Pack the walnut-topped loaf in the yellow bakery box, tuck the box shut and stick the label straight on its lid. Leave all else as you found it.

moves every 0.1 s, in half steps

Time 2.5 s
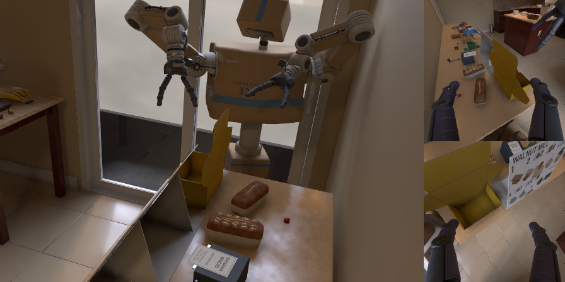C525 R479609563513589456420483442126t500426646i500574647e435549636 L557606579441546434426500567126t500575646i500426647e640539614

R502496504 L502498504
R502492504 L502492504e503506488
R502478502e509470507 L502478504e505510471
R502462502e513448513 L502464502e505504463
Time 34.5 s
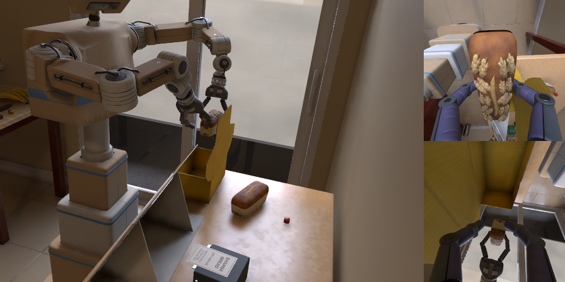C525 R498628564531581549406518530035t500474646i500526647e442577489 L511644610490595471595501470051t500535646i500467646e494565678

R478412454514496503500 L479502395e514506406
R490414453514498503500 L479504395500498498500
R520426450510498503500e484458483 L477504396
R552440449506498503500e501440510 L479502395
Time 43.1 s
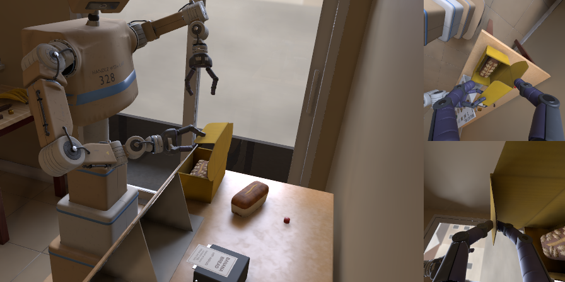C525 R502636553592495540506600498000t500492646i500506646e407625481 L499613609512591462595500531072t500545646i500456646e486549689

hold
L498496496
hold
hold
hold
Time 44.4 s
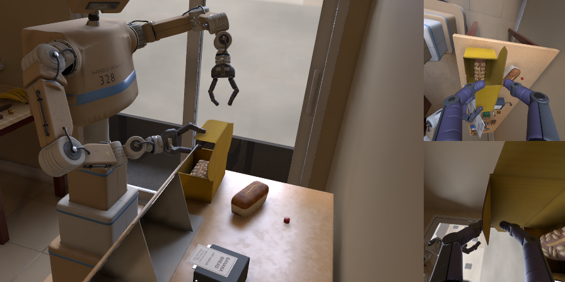C525 R502636552592495540506600498028t500475646i500519646e407625481 L522621601508592461599486490034t500525646i500475646e492554677

R488490501503500508500t500496499 L543544484501522490500t500493499i500508499
R480482500506500518500 L527530490501514492500t500499500i500501500
R474472498508500527500t500502500 L512514495500508496500i500500501
R466464499511500535500t500503500 Li500498501
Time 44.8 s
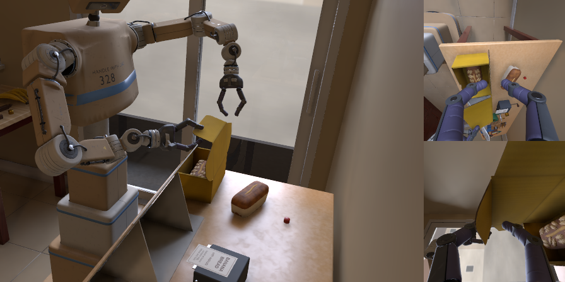C525 R499633552592505539494600502035t500471645i500522647e406621477 L530628598508592461596482477026t500521646i500479646e494557671

R460460498512500543500t500505500 L498498500500500498500
R459456494512500547500t500504501
R470462483506504542500t500503501
R483468469497508536500t500503500
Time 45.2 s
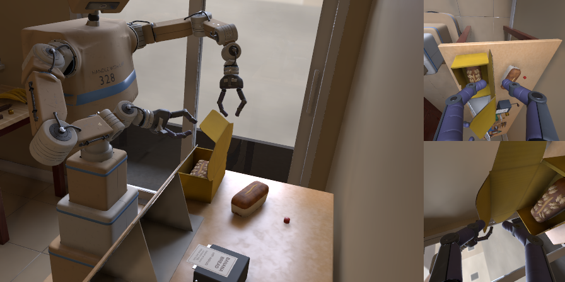C525 R491625550587531539463592510030t500475646i500522647e408605467 L530628598508592461595481477028t500522646i500478647e494557671

R491472463493510535500t500502500
R496476456491514537500
R503478447489516539500
R509482447486520543500
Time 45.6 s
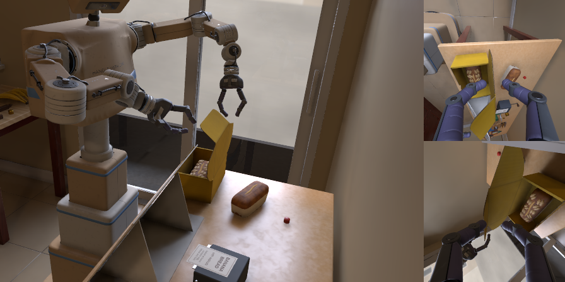C525 R490620540579553530442581510028t500477646i500522647e419575466 L530628598508592461595481477028t500522646i500478647e494557671

R516488450484522548500e548386548
R524492456484526550500e549408558
R529500463484526550500e554434567
R536508473484524546500e559448579
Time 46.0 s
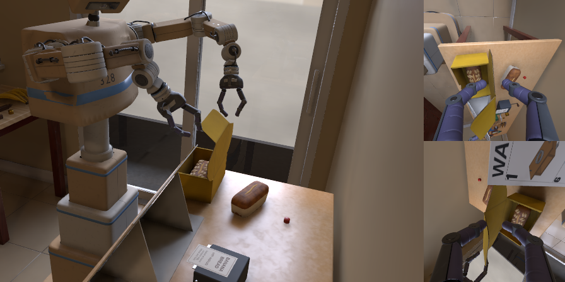C525 R495620530559580510420558515028t500477646i500522647e429555477 L530628598508592461595481477028t500522646i500478647e494557671

R538518481484524544500e560452593
R539520487485522537500e557460599
R537516493487518529500e549476596
R528514494488514521500e539492581
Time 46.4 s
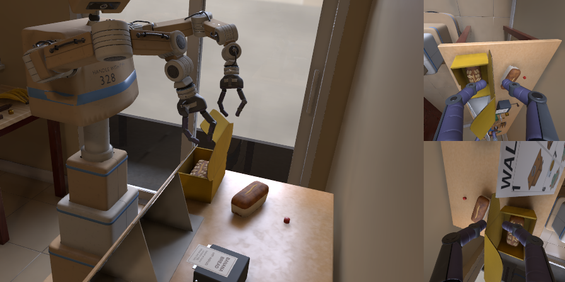C525 R503625526534594493409535523028t500477646i500522647e440547496 L530628598508592461595481477028t500522646i500478647e494557671

R520510494491510513500e528496564
R510504497497506506500
hold
hold
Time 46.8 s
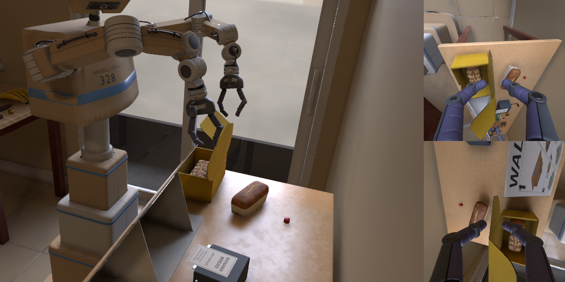C525 R506627525527596488408529527028t500477646i500522647e444546505 L530628598508592461595481477028t500522646i500478647e494557671

hold
hold
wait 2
R498498496
hold
